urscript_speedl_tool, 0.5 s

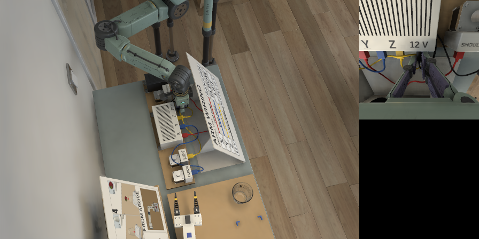R -27 1444 731, 0 100 -1, -23 1 97, 11. Base. Camera 1504, -2 91 42, 100 2 0

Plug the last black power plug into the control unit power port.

speedl(in_tool([0.019, -0.002, 0.001, 0.00, 0.00, 0.00]), a=5)
rq_move(255)
set_base([0.000, 0.000, 0.002])
